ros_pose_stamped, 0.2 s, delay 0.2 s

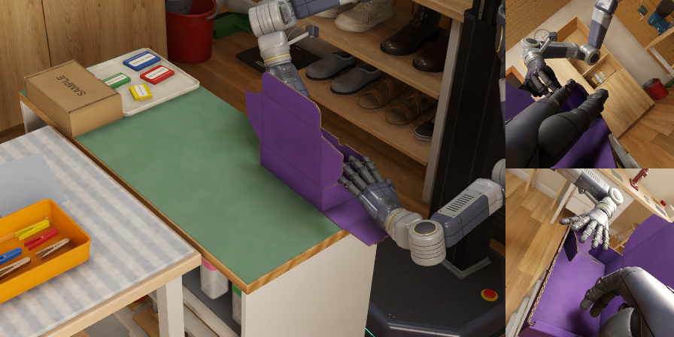R 499 -38 930, -1 0 -100, 15 99 0, 30, tips 16 25 124, 24 70 126, 6 69 125, -10 40 66, -21 39 59. L 470 188 824, -6 -65 -76, 16 74 -65, 50, tips 69 -88 86, 35 -149 88, 5 -157 97, -23 -148 93, -49 -124 82. Base. Camera 1479 1179 1954, -47 -65 -59, -82 57 1
right_pose: {position: {x: 0.4988, y: -0.0380, z: 0.9304}, orientation: {x: -0.077, y: -0.997, z: -0.001, w: 0.003}}
right_gripper: {position: 0.0298}
right_thumb: {thumb_x: 0.0155, thumb_y: 0.0246, thumb_z: 0.1239}
right_index: {index_x: 0.0239, index_y: 0.0695, index_z: 0.1255}
right_middle: {middle_x: 0.0063, middle_y: 0.0693, middle_z: 0.1252}
right_ring: {ring_x: -0.0099, ring_y: 0.0400, ring_z: 0.0657}
right_little: {little_x: -0.0212, little_y: 0.0389, little_z: 0.0594}
left_pose: {position: {x: 0.4703, y: 0.1882, z: 0.8236}, orientation: {x: -0.088, y: -0.934, z: 0.346, w: 0.002}}
left_gripper: {position: 0.0501}
left_thumb: {thumb_x: 0.0689, thumb_y: -0.0879, thumb_z: 0.0864}
left_index: {index_x: 0.0346, index_y: -0.1492, index_z: 0.0884}
left_middle: {middle_x: 0.0055, middle_y: -0.1568, middle_z: 0.0973}
left_ring: {ring_x: -0.0231, ring_y: -0.1480, ring_z: 0.0933}
left_little: {little_x: -0.0493, little_y: -0.1238, little_z: 0.0816}
base: {forward: 0.0000, left: 0.0000, turn_left: 0.000}

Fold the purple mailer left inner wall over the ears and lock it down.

right_pose: {position: {x: 0.4974, y: -0.0063, z: 0.9293}, orientation: {x: -0.214, y: -0.977, z: 0.000, w: 0.003}}
right_gripper: {position: 0.0265}
right_thumb: {thumb_x: 0.0154, thumb_y: 0.0247, thumb_z: 0.1249}
right_index: {index_x: 0.0239, index_y: 0.0675, index_z: 0.1255}
right_middle: {middle_x: 0.0063, middle_y: 0.0673, middle_z: 0.1252}
right_ring: {ring_x: -0.0100, ring_y: 0.0400, ring_z: 0.0659}
right_little: {little_x: -0.0209, little_y: 0.0389, little_z: 0.0595}
left_pose: {position: {x: 0.4705, y: 0.1876, z: 0.8217}, orientation: {x: -0.089, y: -0.935, z: 0.342, w: 0.000}}
left_gripper: {position: 0.0489}
left_thumb: {thumb_x: 0.0689, thumb_y: -0.0878, thumb_z: 0.0860}
left_index: {index_x: 0.0358, index_y: -0.1485, index_z: 0.0879}
left_middle: {middle_x: 0.0054, middle_y: -0.1568, middle_z: 0.0976}
left_ring: {ring_x: -0.0228, ring_y: -0.1475, ring_z: 0.0941}
left_little: {little_x: -0.0496, little_y: -0.1235, little_z: 0.0818}
base: {forward: 0.0000, left: -0.0001, turn_left: 0.000}
